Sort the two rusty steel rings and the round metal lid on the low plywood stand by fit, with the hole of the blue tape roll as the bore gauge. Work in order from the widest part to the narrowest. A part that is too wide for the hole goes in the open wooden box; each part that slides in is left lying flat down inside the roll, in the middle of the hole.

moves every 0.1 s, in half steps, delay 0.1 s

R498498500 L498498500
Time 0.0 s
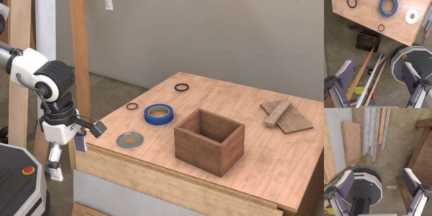C533 R442668454500600500465500406096e371591480 L455644642500600500465500406096e382575670

R498498500 L505508488502502500500
L514524473504506502500
L525546451506512502500
L532564436506516504500
L533578428508520504500
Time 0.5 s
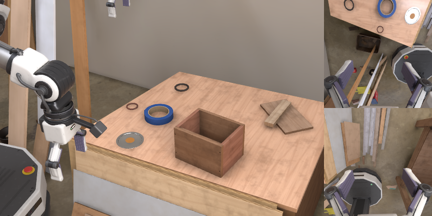C533 R442668454500600500465500406096e371591480 L459652634497600504459502409096e390573658

L531586426508520504500
L527592426506520504500
L520594429504520504500
L514596431504520502500
L510598433504520502500
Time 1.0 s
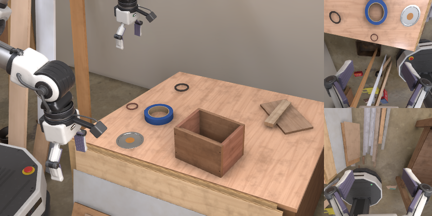C533 R442668454500600500465500406096e371591480 L465672619494599510445505416096e403576638

L504600434502520504500
L498600438502520504500
L492602439502520504500
L488604441502520504500
L482602443500520506500
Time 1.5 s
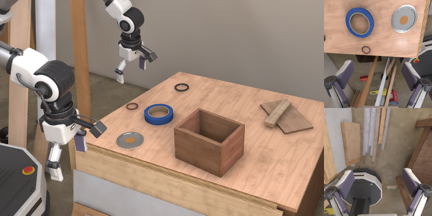C533 R442668454500600500465500406096e371591480 L466697603491598515432505427096e415587617

L475602446500520506500
L471602448500520504500
L465604448498518504500
L467592454498516504500
L470572466498514504500
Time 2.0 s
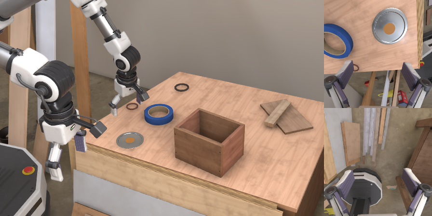C533 R442668453500600500465500406096e371591480 L459723590489598517421502439096e422603598

L479546479
L489520489498504502500
hold
hold
hold
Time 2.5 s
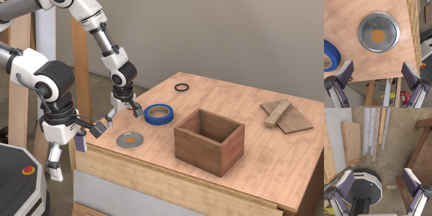C533 R442668453500600500465500406096e371591480 L456731586488598517418500443096e424610591

hold
hold
L498498502
L498496502
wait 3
L498522502
L498546504
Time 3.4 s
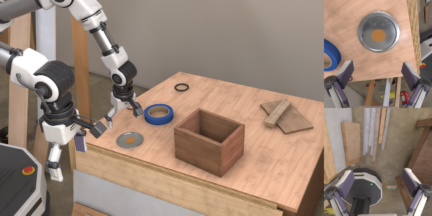C533 R442668453500600500465500406096e371591480 L456730586488598517418500443096e424610592

L498560504
L500554504
L498540502
L498528502
L498522500
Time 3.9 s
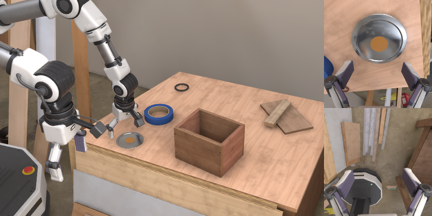C533 R442668453500600500465500406096e371591480 L456743587488598517418500443096e427620591

L500520500
hold
hold
hold
L502500496
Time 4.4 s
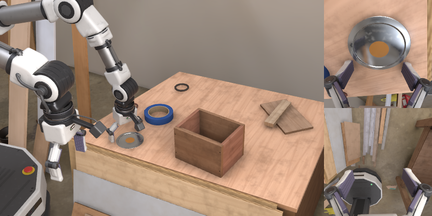C533 R442668453500600500465500406096e371591480 L456746587488598517418500443096e428622591

L504498492
L507498488
L507498490
L504502492
L502506494
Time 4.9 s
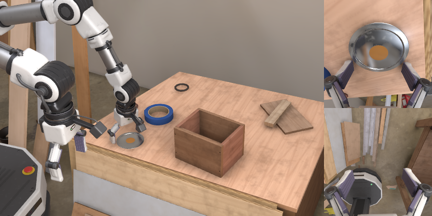C533 R442668453500600500465500406096e371591480 L457746585488598517418500443096e428623590

L502506496
L502506498500500500495
hold
hold
L498508500
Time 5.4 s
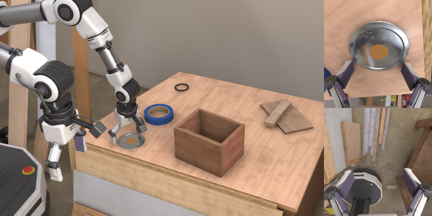C533 R442668453500600500465500406096e371591480 L458746585488598517418500443095e428624589

hold
L498504500
L498500500
L498496500
L498494502
L498492502500500500496
L500494502500500500509
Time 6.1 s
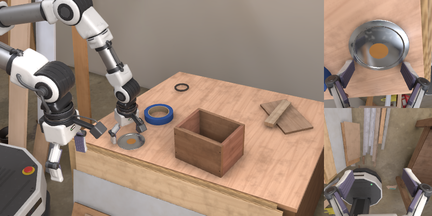C533 R442668453500600500465500406096e371591480 L458745585488598517418500443093e428623589

L500496500
hold
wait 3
L498502500
L498504500
L500506500
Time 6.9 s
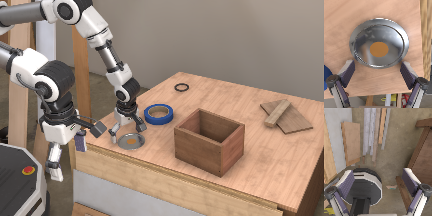C533 R442668453500600500465500406096e371591480 L458745585488598517418500443092e428623589

L500506500
hold
hold
L500504500500500498495
hold
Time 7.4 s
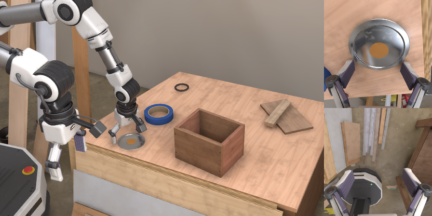C533 R442668453500600500465500406096e371591480 L458745585488598517418500443093e428623589

L500504500500500500494
hold
hold
L500504502
L500500502
L498496502
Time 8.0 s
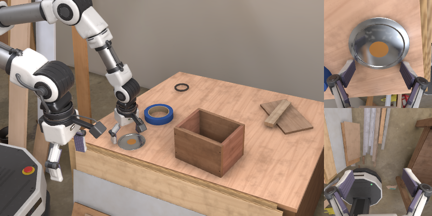C533 R442668453500600500465500406096e371591480 L458745584488598517418500443091e428623589

L498492502
hold
L500494500
hold
hold
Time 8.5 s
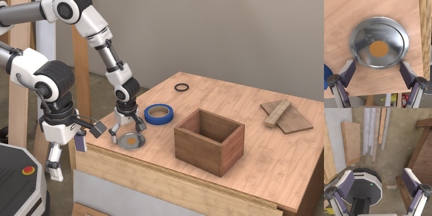C533 R442668453500600500465500406096e371591480 L458744585488598517418500443090e427622589

hold
L502500502500510500506
L506502502500522500500
L508502504500528498500
L508502502500528498500
L506502500500518500500
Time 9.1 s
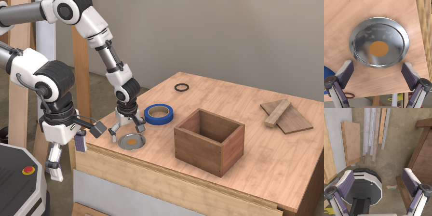C533 R442668453500600500465500406096e371591480 L459745585490598518412500453096e427623589

L504504496
L502502492
L503502490
L503504490
L502508494
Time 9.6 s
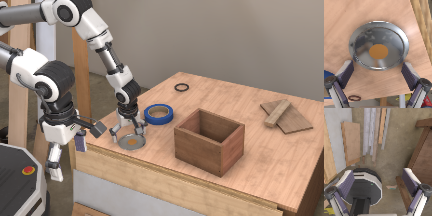C533 R442668453500600500465500406096e371591480 L460746584492598519408500460096e427624588

hold
L500506498500500500495
hold
hold
hold
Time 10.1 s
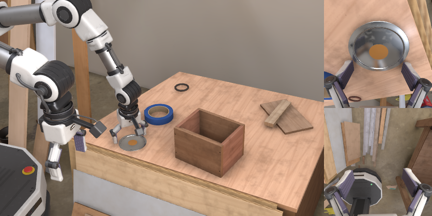C533 R442668453500600500465500406096e371591480 L461746583492598519408500460095e427625587

hold
L498504500
L498500502
L498496502
L498494502500500500496
L498494502500500500490
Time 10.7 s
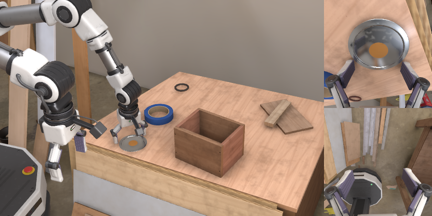C533 R442668453500600500465500406096e371591480 L461745583492598519408500461092e427624587

hold
R498498500 L498500500500500500507
hold
hold
L500498502
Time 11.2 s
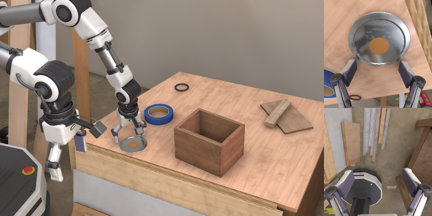C533 R442668453500600500465500406096e371591480 L460745583492598519408500461091e427624587

hold
L498500500
L498504500
L498506500
L500506500
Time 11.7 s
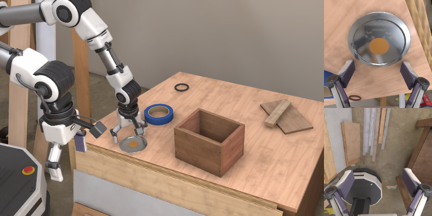C533 R442668453500600500465500406096e371591480 L460745583492598519408500461092e427624587

L500506500
L500506500500500500495
hold
hold
hold
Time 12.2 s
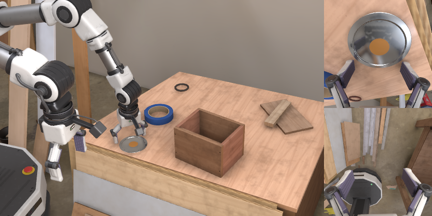C533 R442668453500600500465500406096e371591480 L461745583492598519408500461091e427624587

L498506500
L498502502
L498498502
L498494502
L498494500
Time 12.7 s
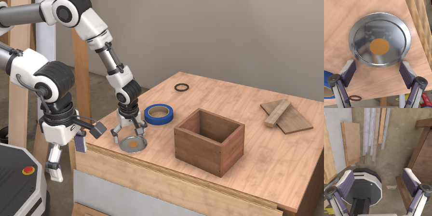C533 R442668453500600500465500406096e371591480 L461745583492598519408500461089e427624587

L498494500
hold
hold
hold
L500478498
L504460494500498500460
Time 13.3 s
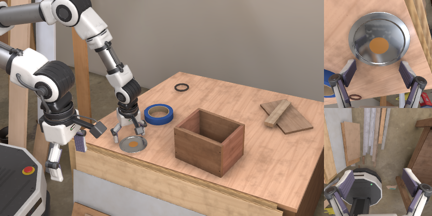C533 R442668453500600500465500406096e371591480 L460744583492598519408500461088e427623587

L515462483496486498460
L526480472492474494460
L536494462491464491475
L539498456491462491500
L541500454491460491500
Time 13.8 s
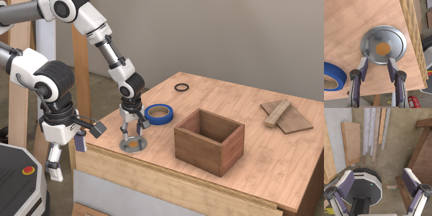C533 R442668453500600500465500406096e371591480 L465738578492599515415501448042e426621587

L541500454489460491500
L543500455489460491500
L541500456489462491500
L532506466492470494500
L519512477494480494500
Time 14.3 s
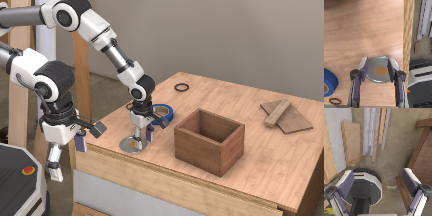C533 R442668453500600500465500406096e371591480 L476739567496600504437501422042e427627586

L507518490
L498520498
L487514509
L475504516
L454500531
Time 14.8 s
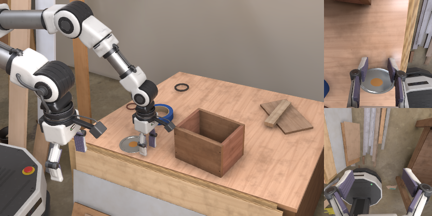C533 R442668453500600500465500406096e371591480 L478743564498600502444500417042e428631585

L439500540
L433500546
L431500546
L429500548
L429500548
